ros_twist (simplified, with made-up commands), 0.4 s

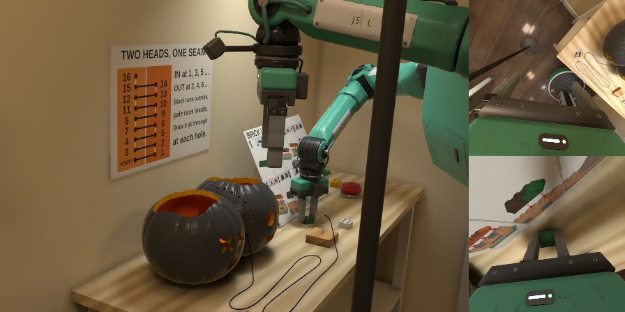R 377 -375 778, 0 0 -100, -86 -51 -1, 30. L 566 418 1164, 0 0 -100, 0 -100 0, 110. Base. Camera 636 1219 1345, -2 -97 -24, -100 1 5

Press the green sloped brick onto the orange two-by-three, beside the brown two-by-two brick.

right_twist: {linear: {x: -0.001, y: -0.001, z: 0.046}, angular: {x: 0.00, y: 0.00, z: 0.00}}
right_gripper: {position: 0.000}
left_twist: {linear: {x: 0.000, y: 0.000, z: 0.000}, angular: {x: 0.00, y: 0.00, z: 0.00}}
left_gripper: {position: 0.110}
cmd_vel: {linear: {x: 0.000, y: 0.000}, angular: {z: 0.000}}
